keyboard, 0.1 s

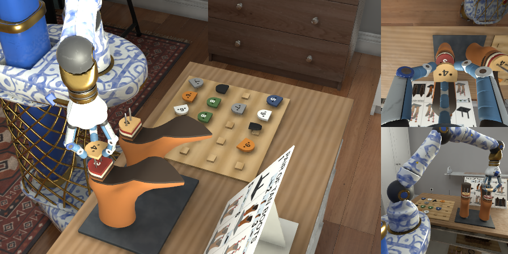R -235 836 878, 0 100 -1, 80 0 60, 41, tips 0 -26 146, 25 15 146, -25 15 146. Base. Camera 1100, -1 66 75, 100 2 0

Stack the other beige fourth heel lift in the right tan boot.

> a1 f2 x14
